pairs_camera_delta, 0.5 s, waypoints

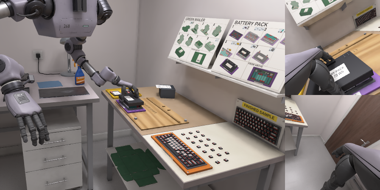R -350 121 763, -6 95 32, 82 23 -53, 96, tips 15 -12 123, 26 105 124, 5 106 125, -16 106 122, -40 102 103. L -82 20 1582, 21 94 26, -89 29 -34, 94, tips 15 7 125, 26 -103 125, 5 -102 125, -16 -102 122, -38 -95 107. Base. Camera 593, 6 -95 -32

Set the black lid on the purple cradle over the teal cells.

R: position x=+0 y=+0 z=+0 thumb thumb_x=+0 thumb_y=+0 thumb_z=+0 | L: position x=-1 y=+9 z=+3 grip=-14 thumb thumb_x=+0 thumb_y=-16 thumb_z=+3 index index_x=-1 index_y=+11 index_z=+3 middle middle_x=+0 middle_y=+6 middle_z=+1 ring ring_x=+0 ring_y=+1 ring_z=+0 little little_x=+1 little_y=+0 little_z=+0 | base forward=+0 left=+0 turn_left=+0.0
